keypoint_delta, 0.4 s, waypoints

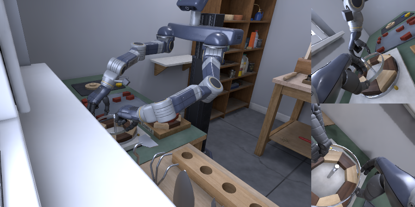R -235 443 800, -1 100 1, -69 0 -73, 45, tips 15 17 124, 24 77 125, 7 77 125, -10 40 66, -22 39 59. L -111 435 713, -36 90 24, 74 44 -51, 24, tips 15 -27 124, 24 -67 125, 7 -66 125, -10 -40 66, -22 -39 59. Base. Camera 533, 2 42 91, 100 -4 0

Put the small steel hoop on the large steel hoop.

R506504501491501487512501509t510503500i501496499m500500500r500500500l500500500 L496504507487494510510507494t502485496i500500500m500500500r500500500l501500500 B500500500
